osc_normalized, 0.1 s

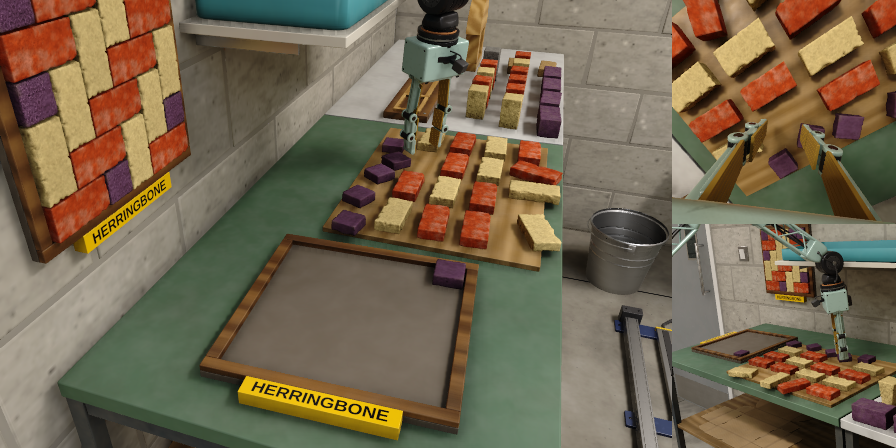R 833 -448 74, 5 -5 -100, 63 77 -1, 66. Base. Camera 621 846 622, 27 -81 -52, -95 -32 1

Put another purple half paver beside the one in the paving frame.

[0.032, 0.030, 0.000, -0.013, -0.026, 0.008, 0.25, 0.000, 0.000, 0.000]
